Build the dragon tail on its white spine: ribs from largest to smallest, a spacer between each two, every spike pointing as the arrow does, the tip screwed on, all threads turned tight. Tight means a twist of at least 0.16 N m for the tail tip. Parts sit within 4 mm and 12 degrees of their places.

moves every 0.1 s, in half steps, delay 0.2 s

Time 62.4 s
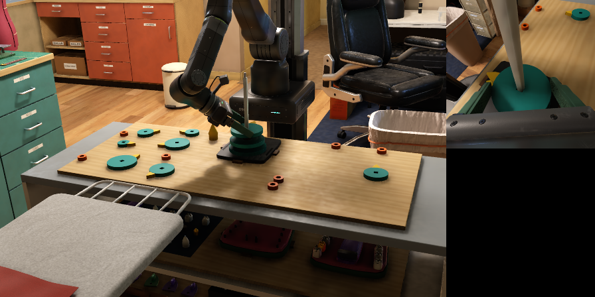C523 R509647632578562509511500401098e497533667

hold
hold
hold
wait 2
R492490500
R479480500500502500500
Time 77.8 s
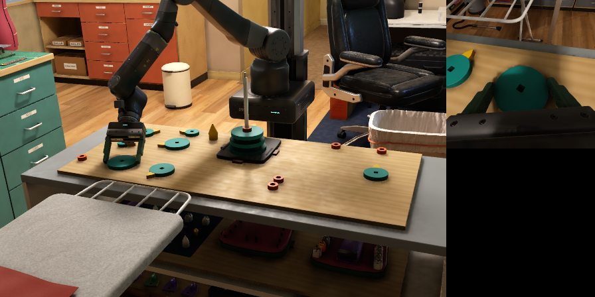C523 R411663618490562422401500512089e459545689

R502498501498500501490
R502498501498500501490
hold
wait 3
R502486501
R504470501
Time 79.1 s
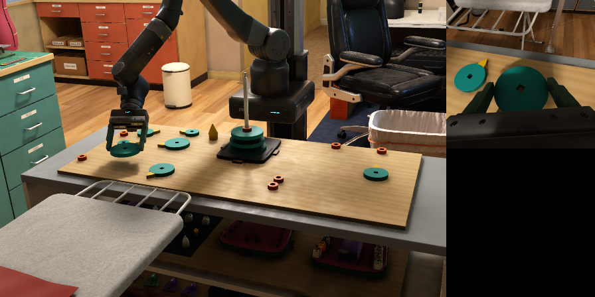C523 R419649619493562422400500509089e468533692

R597420509500490500500
R598420508502488499500
R598420508500488500500
R599422510499490498500
R600424512499490498500
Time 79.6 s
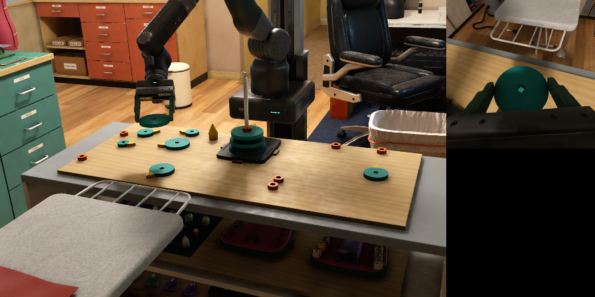C523 R444627620500562422400500500089e489514700

R600424512500488500500
R600424512498488501500
R600424512498490499500
R598424514498490499500
R601428516498488499500
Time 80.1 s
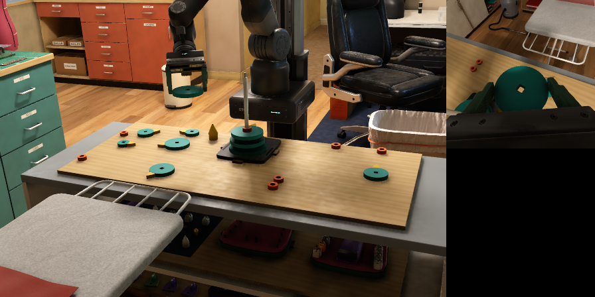C523 R470607623507561421400500491089e512501714

R605434516498488499500
R606454518500488500500
R603474523500488500500
R588496522500490500500
R566512518501492502500
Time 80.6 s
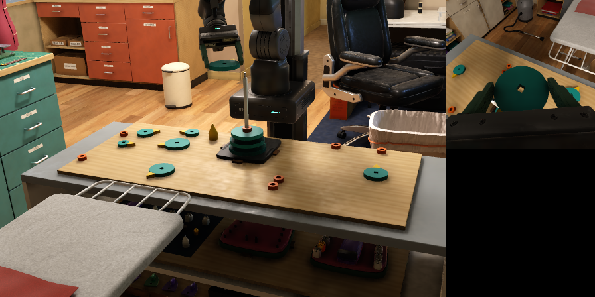C523 R498593627516561422402500481089e530496732

R539520511
R518520505502498499500
R505512503
R500504500500498500500
hold
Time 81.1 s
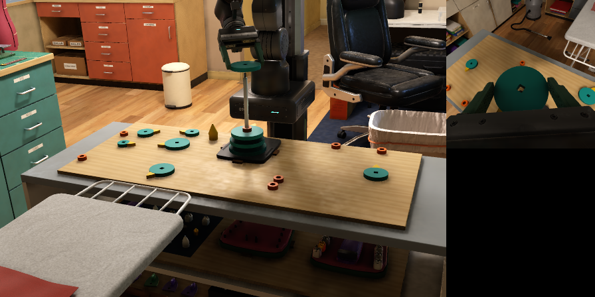C523 R508597630518561423403500477089e532496734

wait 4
R498500501
hold
hold
R501500502
hold
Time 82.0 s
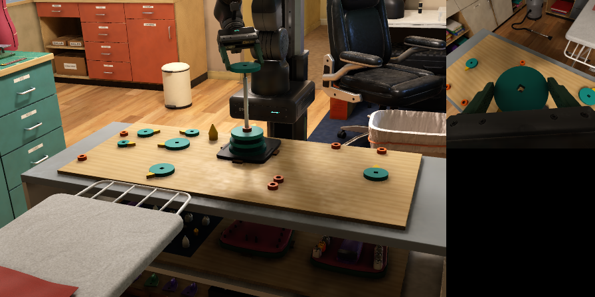C523 R508597630519561423403500476089e531496733

R501504502
R500512500500502500500
R500518500
R500522500
R501524502
R501528502
R500540500
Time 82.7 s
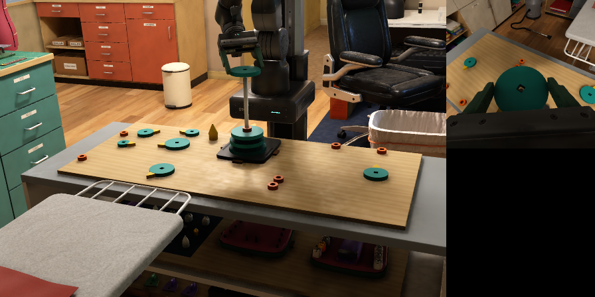C523 R508602630518561423403500477089e529496729

R500560500
R500576500
R500584500
R501588502
R501590502
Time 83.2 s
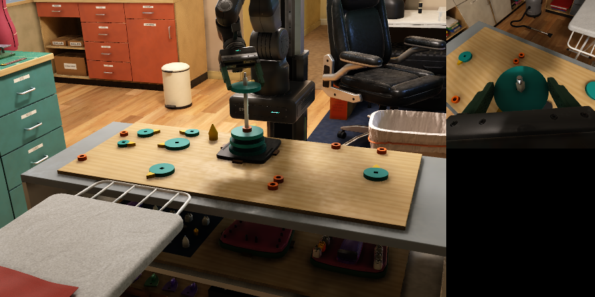C523 R508617629518561423403499477089e520500714

R501584502
R501572502
R501552502
R501532502
R501518502500500500517
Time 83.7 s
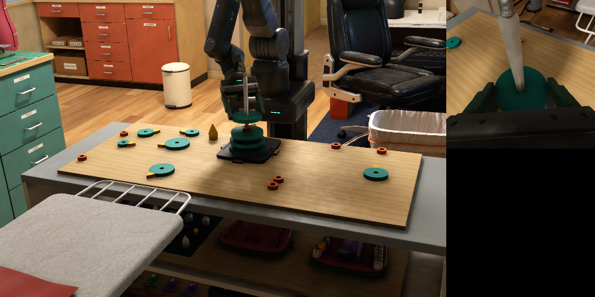C523 R508639629518561423403500477089e504511694

hold
hold
hold
R502500501
hold
